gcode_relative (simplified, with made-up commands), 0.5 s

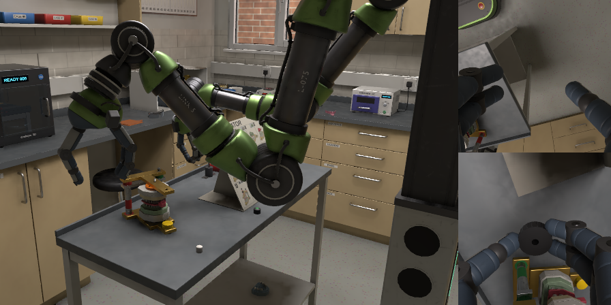R 641 -124 166, -18 -9 -98, -96 21 15, 23, tips 0 -22 145, 12 18 146, -12 19 147. L 387 461 332, 0 0 -100, 40 91 0, 60, tips 0 39 145, 12 -38 146, -12 -38 147. Base. Camera -191 922 590, 52 -80 -29, -83 -55 2

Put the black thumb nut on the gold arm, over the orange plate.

T1 G91 G1 X0.0 Y0.0 Z0.0 A0.0 B0.0 C0.0 S8.2
T2 G91 G1 X0.0 Y-0.4 Z0.1 A0.0 B0.0 C0.0 S60.3
M100 (base) -8.9 39.3 0.0
